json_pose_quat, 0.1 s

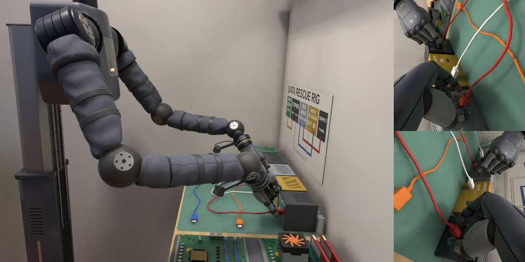R 614 -158 45, 57 -5 -82, 10 99 0, 17, tips 15 25 124, 15 70 125, 6 44 69, -10 41 63, -22 40 57. L 634 57 47, 57 -6 -82, 10 100 0, 17, tips 15 -25 124, 15 -69 125, 7 -44 73, -10 -41 62, -22 -39 58. Base. Camera 341 -974 466, 5 97 -22, 100 -4 2
{"right": {"position": [0.614, -0.158, 0.045], "rotation": [0.300, 0.048, 0.953, -0.013], "gripper": 0.017, "thumb": [0.015, 0.025, 0.124], "index": [0.015, 0.070, 0.125], "middle": [0.006, 0.044, 0.069], "ring": [-0.010, 0.041, 0.063], "little": [-0.022, 0.040, 0.057]}, "left": {"position": [0.634, 0.057, 0.047], "rotation": [0.302, 0.047, 0.952, -0.016], "gripper": 0.017, "thumb": [0.015, -0.025, 0.124], "index": [0.015, -0.069, 0.125], "middle": [0.007, -0.044, 0.073], "ring": [-0.010, -0.041, 0.062], "little": [-0.022, -0.039, 0.058]}, "base": [0.000, 0.000, 0.000]}

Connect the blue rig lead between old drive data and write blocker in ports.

{"right": {"position": [0.600, -0.156, 0.062], "rotation": [0.288, 0.076, 0.954, -0.022], "thumb": [0.016, 0.025, 0.124], "index": [0.015, 0.069, 0.125], "middle": [0.006, 0.044, 0.071], "ring": [-0.010, 0.041, 0.064], "little": [-0.021, 0.040, 0.058]}, "left": {"position": [0.619, 0.073, 0.064], "rotation": [0.303, 0.027, 0.953, -0.009], "index": [0.016, -0.068, 0.125], "middle": [0.006, -0.044, 0.074], "ring": [-0.010, -0.041, 0.064], "little": [-0.021, -0.039, 0.060]}}
